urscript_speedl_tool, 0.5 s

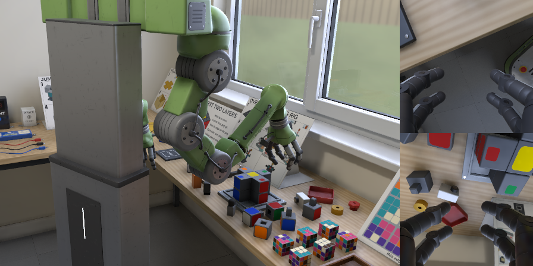R 308 513 1289, 26 94 21, -64 0 77, 40, tips 18 -28 147, 18 28 147, -18 28 147, -18 -28 146. L -191 637 1555, 16 96 22, 10 20 -97, 60, tips 18 38 147, 18 -38 147, -18 -38 147, -18 38 147. Base. Camera 680, 1 31 95, 100 -3 0

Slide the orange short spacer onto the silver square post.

speedl(in_tool([-0.001, 0.000, 0.001, 0.00, 0.00, 0.00]), a=5) # right
rq_move(173) # right
set_thumb([0.000, 0.000, 0.000]) # right
set_index([0.000, 0.000, 0.000]) # right
set_middle([0.000, 0.000, 0.000]) # right
set_ring([0.000, 0.000, 0.000]) # right
speedl(in_tool([0.211, 0.097, -0.046, 0.03, -0.26, 1.33]), a=5) # left
rq_move(133) # left
set_thumb([0.000, 0.000, 0.000]) # left
set_index([0.000, 0.000, 0.000]) # left
set_middle([0.000, 0.000, 0.000]) # left
set_ring([0.000, 0.000, 0.000]) # left
set_base([0.000, 0.000, 0.000])
